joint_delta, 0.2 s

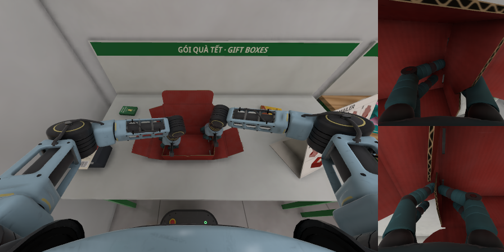R joints 78 35 -101 97 64 -68 -21, 505 -116 48, 24 0 -97, -1 100 0, 0, tips 20 -14 133, 19 1 125, -19 31 131, -19 -31 131. L joints 69 24 -97 93 56 -88 -12, 464 107 23, 17 26 -95, -7 96 26, 0, tips 19 13 133, 19 0 124, -19 -13 131, -19 28 131. Torso joints 725. Base. Head 0 52. Camera 129 0 618, 61 0 -79, 0 -100 0

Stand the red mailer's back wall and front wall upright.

R498500499498498502500500t500512496i500492496m500500500r500499500 L492470487469484496509501t500484494i500508495m500500500r500500501 B500500500 E499500
